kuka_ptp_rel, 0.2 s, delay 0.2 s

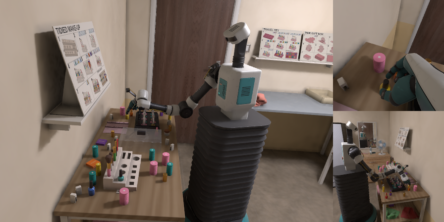R joints 30 11 77 -32 -85 109, 566 -440 64, 48 -12 -87, -25 -97 0, 14, tips 15 26 124, 15 67 125, 7 43 74, -10 40 66, -21 39 59. Torso joints 312. Base. Camera 787 1139 751, -29 -88 -39, -96 28 8

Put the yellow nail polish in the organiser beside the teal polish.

GRIP(12.7)
SET_thumb({thumb_x 0.0, thumb_y 1.9, thumb_z 0.0})
SET_index({index_x -0.1, index_y -3.0, index_z 0.3})
